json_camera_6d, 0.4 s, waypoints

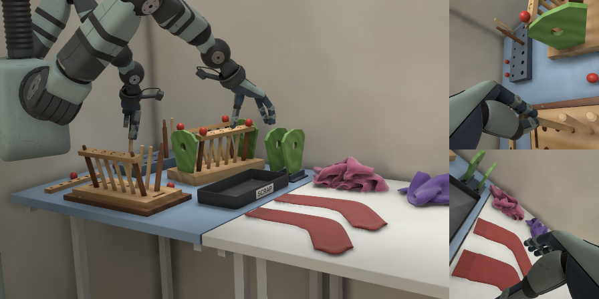R 64 -67 1608, 4 98 21, 87 -14 47, 81, tips 13 -10 103, 18 89 104, 3 90 105, -11 90 102. L -270 -40 1913, -10 99 3, 7 4 -100, 2, tips 13 -30 104, 19 -41 105, 5 -48 105, -8 -36 47. Base. Camera 531, -4 -98 -21
{"right": {"position": [0.064, -0.067, 1.608], "rotation": [-0.488, -0.164, 0.857, 0.872, -0.136, 0.471], "gripper": 0.081, "thumb": [0.013, -0.010, 0.103], "index": [0.018, 0.089, 0.104], "middle": [0.003, 0.090, 0.105], "ring": [-0.011, 0.090, 0.102]}, "left": {"position": [-0.270, -0.040, 1.913], "rotation": [0.992, 0.097, 0.075, 0.072, 0.040, -0.997], "gripper": 0.002, "thumb": [0.013, -0.030, 0.104], "index": [0.019, -0.041, 0.105], "middle": [0.005, -0.048, 0.105], "ring": [-0.008, -0.036, 0.047]}, "base": [0.000, 0.000, 0.000]}

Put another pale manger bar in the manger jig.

{"right": {"position": [0.064, -0.067, 1.608], "rotation": [-0.488, -0.165, 0.857, 0.872, -0.137, 0.470], "gripper": 0.081, "thumb": [0.013, -0.010, 0.103], "index": [0.018, 0.089, 0.104], "middle": [0.003, 0.090, 0.105], "ring": [-0.011, 0.090, 0.102]}, "left": {"position": [-0.267, -0.030, 1.913], "rotation": [0.986, 0.147, 0.074, 0.066, 0.060, -0.996], "gripper": 0.000, "thumb": [0.011, -0.040, 0.101], "index": [0.020, -0.042, 0.106], "middle": [0.005, -0.040, 0.102], "ring": [-0.008, -0.036, 0.047]}, "base": [0.000, 0.000, 0.000]}
